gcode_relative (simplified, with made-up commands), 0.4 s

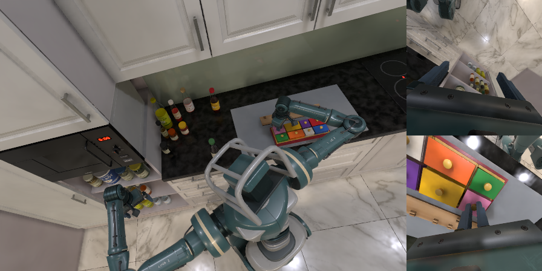R 294 -411 71, 0 0 -100, -25 97 0, 12. L 336 421 205, 0 0 -100, 0 100 0, 110. Base. Camera -152 150 1118, 55 -16 -82, -55 -81 -21

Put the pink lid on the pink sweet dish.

T1 G91 G1 X-0.1 Y0.0 Z-0.3 A0.0 B0.0 C0.0 S25.7
